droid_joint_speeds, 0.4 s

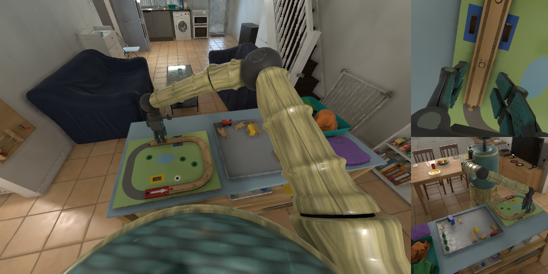R joints 107 -8 63 84 -68 -64 -19, 654 314 70, 0 1 -100, -98 -20 -1, 51. Torso joints 574. Base. Camera 129 8 662, 68 6 -73, 9 -100 0

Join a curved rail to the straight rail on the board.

[0.13, 0.37, -0.14, 0.30, 0.01, 0.11, 0.52, 0.54, 0.000, 0.000, 0.000, 0.000]
